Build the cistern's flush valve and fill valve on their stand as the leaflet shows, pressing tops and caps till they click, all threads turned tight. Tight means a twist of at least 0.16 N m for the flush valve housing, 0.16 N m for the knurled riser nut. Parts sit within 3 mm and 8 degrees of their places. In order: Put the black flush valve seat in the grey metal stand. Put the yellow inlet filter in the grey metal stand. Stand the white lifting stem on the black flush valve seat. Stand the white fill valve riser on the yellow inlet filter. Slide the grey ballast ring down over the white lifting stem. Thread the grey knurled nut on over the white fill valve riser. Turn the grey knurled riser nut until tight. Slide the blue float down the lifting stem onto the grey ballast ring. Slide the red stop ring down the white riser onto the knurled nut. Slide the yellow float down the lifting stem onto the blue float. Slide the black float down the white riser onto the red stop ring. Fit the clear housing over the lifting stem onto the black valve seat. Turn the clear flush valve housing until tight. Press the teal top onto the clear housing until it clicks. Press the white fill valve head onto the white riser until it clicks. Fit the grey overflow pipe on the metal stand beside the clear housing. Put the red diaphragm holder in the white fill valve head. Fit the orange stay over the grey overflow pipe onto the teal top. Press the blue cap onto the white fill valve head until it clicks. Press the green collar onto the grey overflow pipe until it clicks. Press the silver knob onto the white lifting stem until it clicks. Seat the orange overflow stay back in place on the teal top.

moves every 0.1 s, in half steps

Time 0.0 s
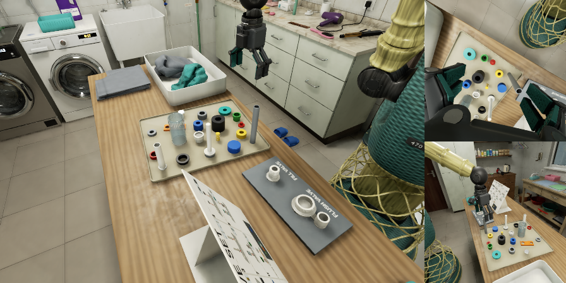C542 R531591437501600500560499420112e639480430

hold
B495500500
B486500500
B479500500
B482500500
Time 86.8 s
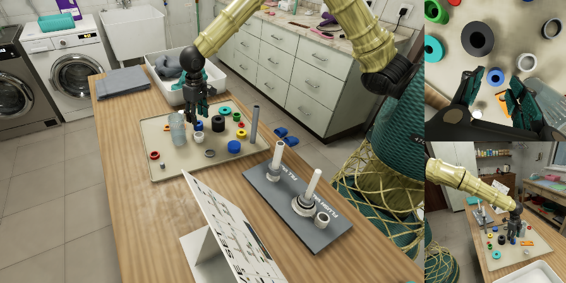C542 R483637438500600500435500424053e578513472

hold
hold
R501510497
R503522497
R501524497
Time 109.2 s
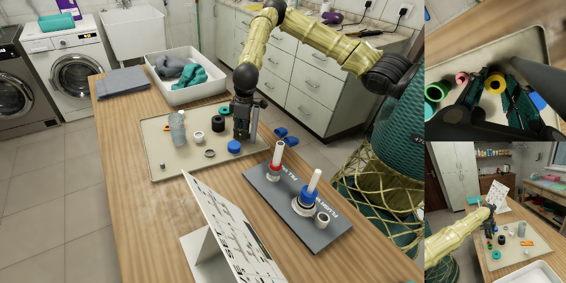C542 R526646423500600500470500405037e570567533

R502478499
R502454499e506494504
R502428499e508488503
R500412500e512476501
R500398500e512470497
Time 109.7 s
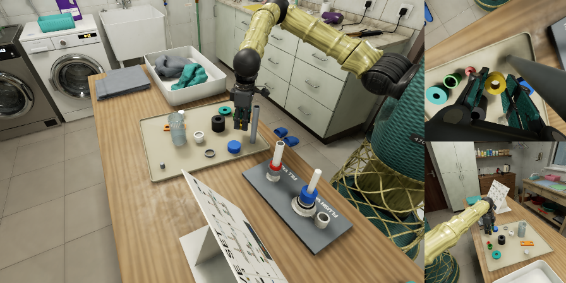C542 R527634423500600499470499405037e572564534

R501392497e503488497
R503390497e501484493
R503392492e507462486
R511396475e506444471
R517402455e502434457
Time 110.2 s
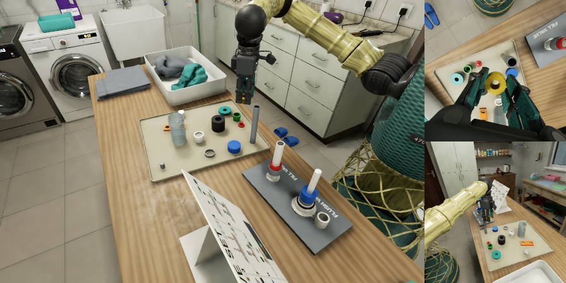C542 R527605422500600499469499405037e574556531

R524420432
R533442417
R536462405e493434426
R540476399e490444421
R539490397e491448418
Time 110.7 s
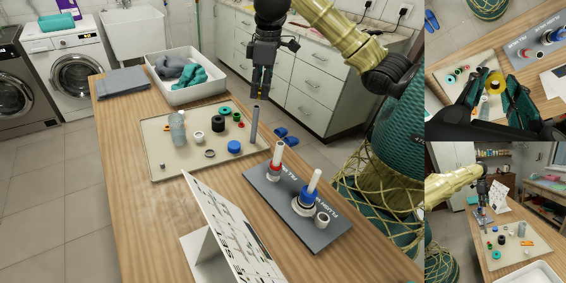C542 R536587398500600501469501405037e573536512

R539498397497500499500e491454416
R541506396e490460415
R541512396e492466414
R537518398e493472411
R537522398e492476409
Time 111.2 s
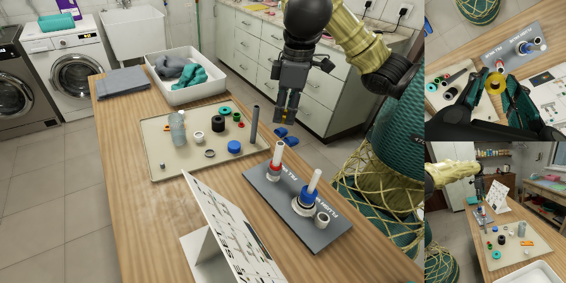C542 R547588370500600501469501405037e571525486

R538526399e503468406
R538530404e506470407
R533530417e501486420
R524530436e497496440
R514528458e495502460
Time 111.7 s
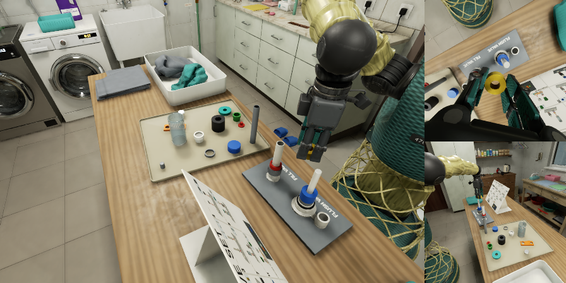C542 R556596346500600501469501405037e571519463

R510524474e495504474
R505514487
R502504495
hold
hold
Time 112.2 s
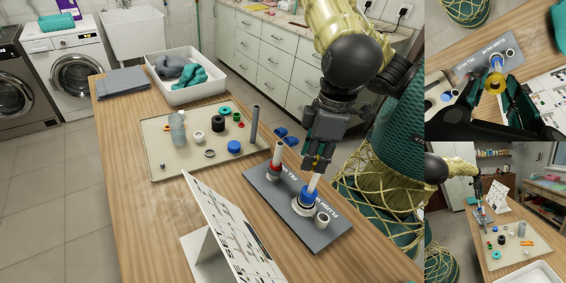C542 R557599342500600500469500405037e571519459

R515504495
R531508490
R526510490
R515510493
R504512498
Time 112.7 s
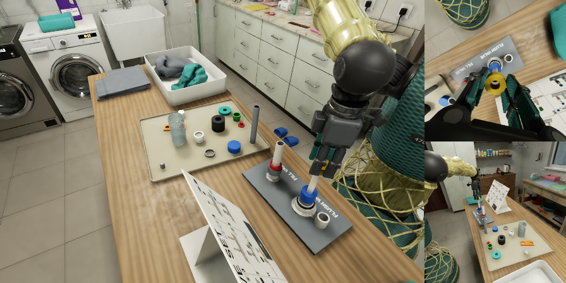C542 R562602340500600500469500405037e572518457

R501514502
R500518500e491510500
R500524500e490512498
R500536500e491510495
R502544499e488512492
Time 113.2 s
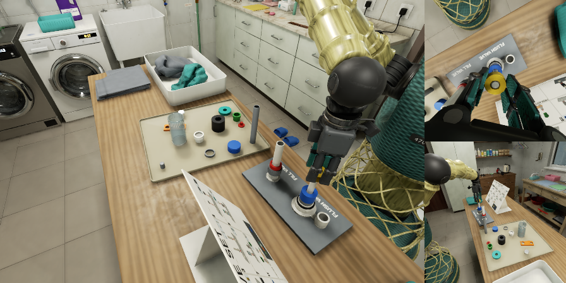C542 R562608341500600500469500405037e570520456

R502552499e487514491
R500556500e487514491
R500546500e490514492
R500532500e492510493
R502524499e494506496
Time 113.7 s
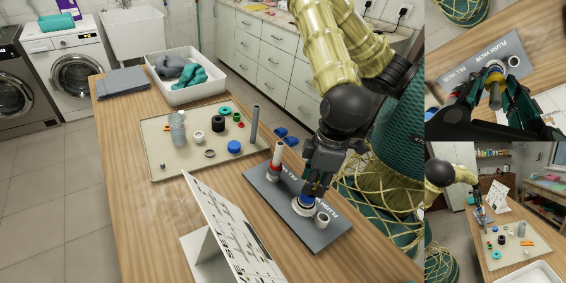C542 R562622340500600500469500405037e567524453

R502518499e496504495
R500512500e497504497
R500508500
hold
hold
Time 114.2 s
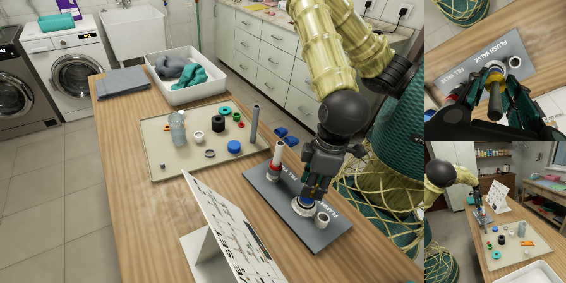C542 R562624340500600500469500405037e566525453

R500502500500500500514
hold
hold
hold
R502496499
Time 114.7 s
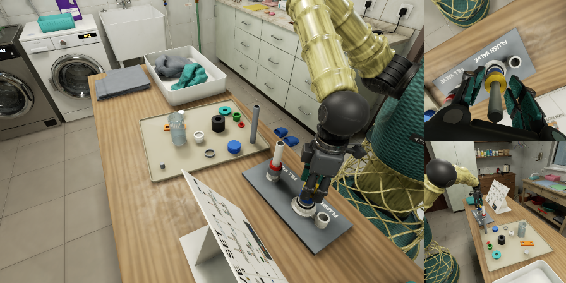C542 R562624340500600500469500405051e566525453

R502478499
R500456500
R501430502e515484518
R498414505500500500516e516482526
R486408522e517480538
